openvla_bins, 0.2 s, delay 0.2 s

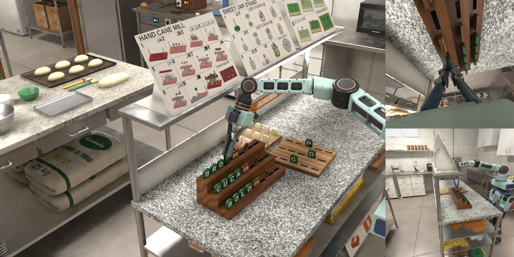R 142 93 1635, -29 94 20, 73 35 -58, 8. Base. Camera 1046, -4 -88 -48

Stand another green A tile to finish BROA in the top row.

128 131 129 128 128 128 0 128 128 128
